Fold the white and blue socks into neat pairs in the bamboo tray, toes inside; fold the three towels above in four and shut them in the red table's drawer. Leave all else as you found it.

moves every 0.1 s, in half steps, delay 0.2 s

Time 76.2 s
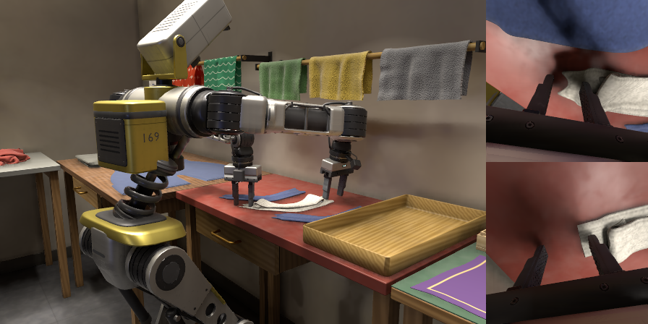C510 R573586567490598514419500442060e564518490 L499589555501600500594499465039e451526609

L504506499501500501494
L504506499
L504506499501500501495
L504506499
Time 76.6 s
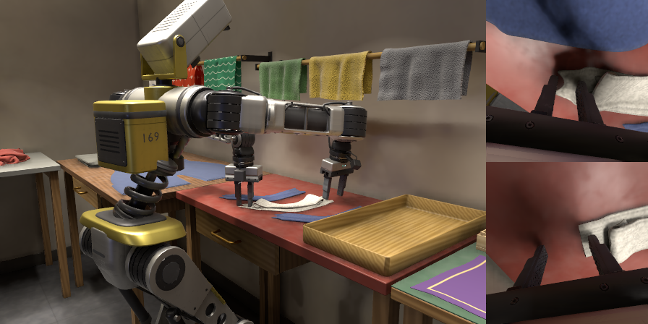C510 R573586567490598514419500442060e564518490 L500589554501600500594499465028e452526608

L504506499501500501495
L504506499
L504506499501500501494
L506506500
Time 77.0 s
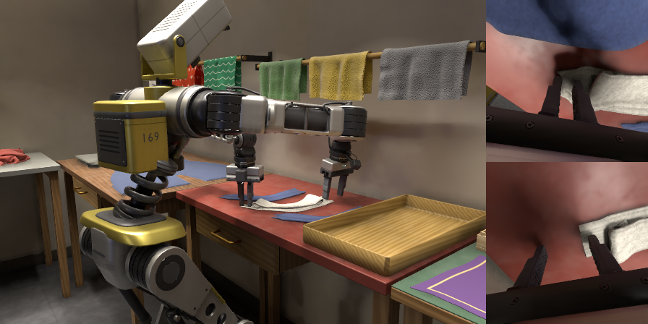C510 R573586567490598514419500442060e564518490 L501589554501600500594499465017e453526607

L504506499500498500497
L506506497
L504506499501500501495
L504506499
